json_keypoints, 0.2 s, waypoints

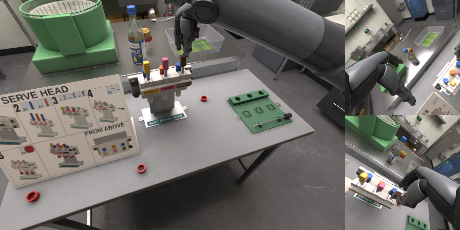R 571 -33 327, 0 2 -100, 97 25 1, 26, tips 16 26 124, 25 68 125, 6 68 125, -13 40 66. L 577 193 484, 0 0 -100, -100 0 0, 96, tips 17 13 122, 29 -106 123, 6 -107 125, -18 -107 121. Base. Head 0 50. Camera 128 0 553, 65 0 -76, 0 -100 0
{"right": {"points": [571.5, -36.1, 447.1, 549.2, -39.2, 327.0, 593.8, -27.8, 327.3], "thumb": [16.3, 25.6, 123.7], "index": [25.4, 68.1, 124.9], "middle": [5.6, 68.2, 124.7], "ring": [-13.1, 40.2, 66.3]}, "left": {"points": [576.9, 193.4, 603.6, 518.9, 193.4, 483.7, 634.9, 193.2, 483.6], "thumb": [16.9, 12.6, 122.0], "index": [29.1, -106.0, 123.5], "middle": [5.6, -106.9, 124.6], "ring": [-18.0, -107.0, 121.0]}, "base": [0.0, 0.0, 0.000], "head": [-0.001, 0.864]}

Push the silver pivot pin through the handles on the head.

{"right": {"points": [570.8, -36.0, 479.9, 548.4, -39.2, 359.8, 593.0, -27.7, 360.1], "thumb": [16.3, 25.7, 123.7], "index": [25.8, 68.2, 124.9], "middle": [5.6, 68.3, 124.7], "ring": [-13.3, 39.9, 65.7]}, "left": {"points": [576.6, 193.6, 603.8, 518.6, 193.5, 483.8, 634.6, 193.3, 483.8]}}
